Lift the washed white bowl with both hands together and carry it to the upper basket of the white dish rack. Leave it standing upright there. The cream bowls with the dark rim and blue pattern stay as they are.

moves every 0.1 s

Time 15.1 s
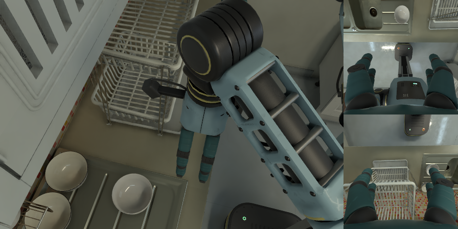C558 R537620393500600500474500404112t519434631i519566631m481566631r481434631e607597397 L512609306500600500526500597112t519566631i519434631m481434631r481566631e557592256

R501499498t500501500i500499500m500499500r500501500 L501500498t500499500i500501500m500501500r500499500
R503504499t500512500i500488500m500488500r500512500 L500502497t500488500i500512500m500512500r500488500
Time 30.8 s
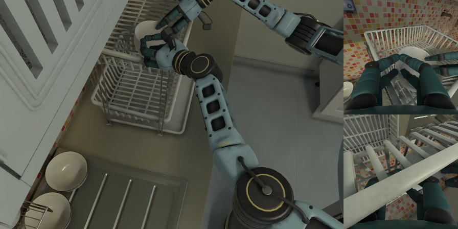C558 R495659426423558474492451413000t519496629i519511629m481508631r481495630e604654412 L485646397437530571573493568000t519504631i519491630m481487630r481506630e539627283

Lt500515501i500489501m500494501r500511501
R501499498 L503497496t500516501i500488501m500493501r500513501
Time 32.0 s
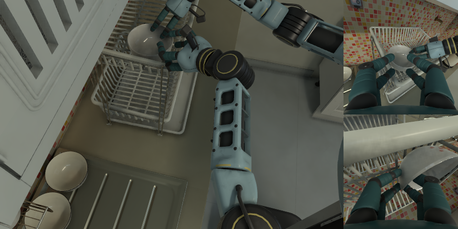C558 R492658425441578478481460410000t519496629i519511629m481508631r481495631e591644411 L501633383443538573570476568024t519520631i519480631m481480631r481520631e530622267

hold
hold
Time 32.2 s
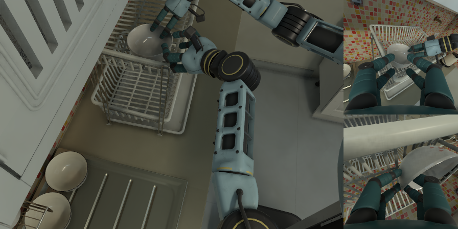C558 R491658425442579478480461410000t519496629i519511629m481508631r481495631e590643411 L503633382443539573569474567024t519520631i519480631m481480631r481520631e529622266

R501499499500500500500 L502499498500501499500
hold
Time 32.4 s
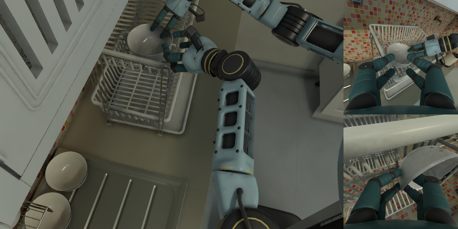C558 R491658425442579478480461410000t519496629i519511629m481508631r481495631e590643411 L503633382444539573569474567024t519520631i519480631m481480631r481520631e529622266

hold
hold
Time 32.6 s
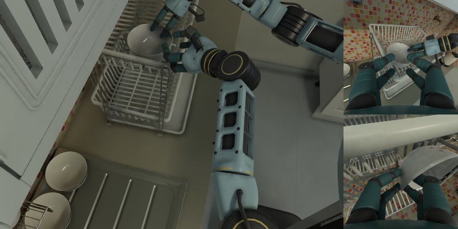C558 R491658425442579478480461410000t519496629i519511629m481508631r481495631e590643410 L503632382444539573570474567024t519520631i519480631m481480631r481520631e529622265

Rt500507497i500489495m500480489r500517491 L516496489501500496500
R502498498t500501500i500500499m500499500r500499500 L530493480502500493500
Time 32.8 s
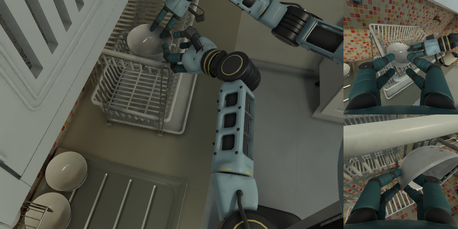C558 R491658425442579478480461410000t519496629i519511629m481508631r481495631e590643410 L503632382444539573570474567024t519520631i519480631m481480631r481520631e529622265

R502497498t500498500i500502500m500502500r500498500 L539490474502500493500
R503496498t500496500i500503500m500504500r500496500 L538490473
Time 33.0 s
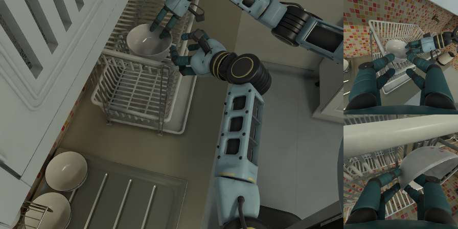C558 R491658425442579478480461410002t519495629i519514630m481510632r481493631e590643411 L510631378447541574568469566024t519520631i519480631m481480631r481520631e528622262

R504492499t500488500i500510500m500511499r500487499 L530492478
R506487500t500485501i500513501m500511499r500485500 L522494485
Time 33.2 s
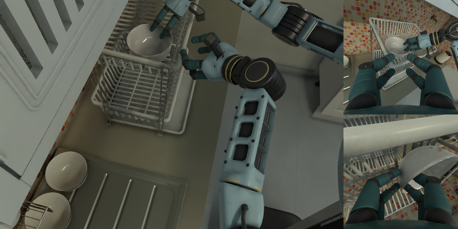C558 R492657425442579478480461410009t519490629i519516630m481513632r481489631e590643411 L515630374447541574568468566024t519520631i519480631m481480631r481520631e527622260

R508479502t500490501i500508501m500508499r500490500 L513496491
R512473502i500500501m500503500
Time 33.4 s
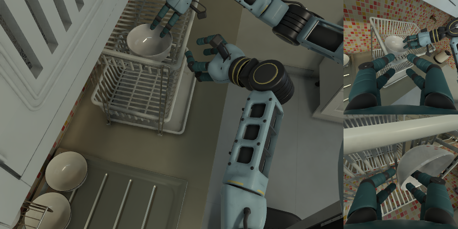C558 R493655425442579478480461410027t519481630i519524631m481520631r481480631e590642411 L518629372447542574568468566024t519520631i519480631m481480631r481520631e527622259

R522468500t500499501i500496500 L503499497
R532467496i500496500
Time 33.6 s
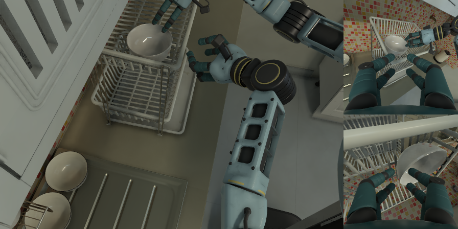C558 R495650426442579478480461410025t519480630i519522631m481521631r481480631e591640412 L518629372447542574567468566024t519520631i519480631m481480631r481520631e527621259

R543473491i500498500
R550479487
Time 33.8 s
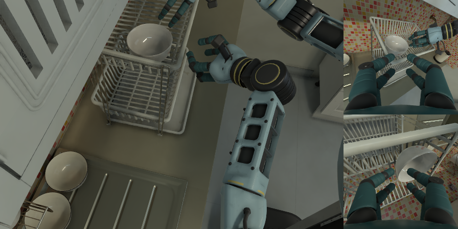C558 R501645425442578479480461410024t519480631i519520631m481521631r481480631e596640415 L518629372447542574567468566024t519520631i519480631m481480631r481520631e527621259

R554485484
R555487483e544504513
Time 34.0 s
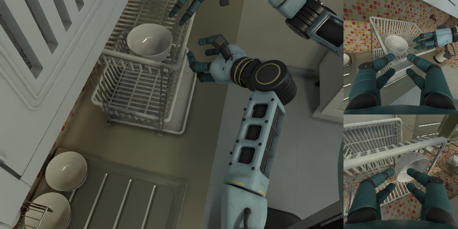C558 R509642423442578479480461410024t519480631i519520631m481521631r481480631e603642417 L518629372447542574568468566024t519520631i519480631m481480631r481520631e527621259

R551489483500499499500e541503510
R545491484
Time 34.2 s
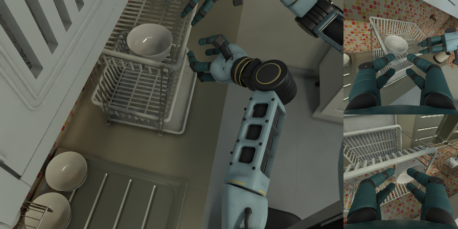C558 R518640421441578479480461410024t519480631i519520631m481521631r481480631e610642419 L518629372447542574568468566024t519520631i519480631m481480631r481520631e527621259

R535493487
R525495490
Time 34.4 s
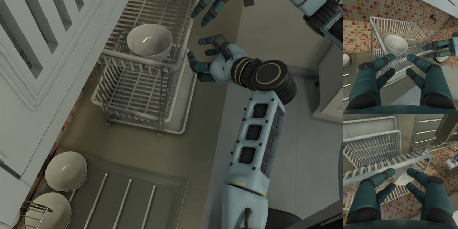C558 R524639419442579479480461410024t519480631i519520631m481521631r481480631e616642420 L518629372447542574568468566024t519520631i519480631m481480631r481520631e527622259

R515497493
hold
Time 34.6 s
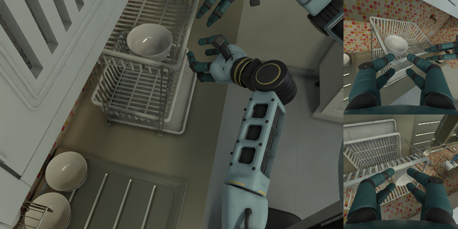C558 R527639418442579479480461410024t519480631i519520631m481521631r481480631e619642421 L518629372447542574568468566024t519520631i519480631m481480631r481520631e527622259

hold
hold
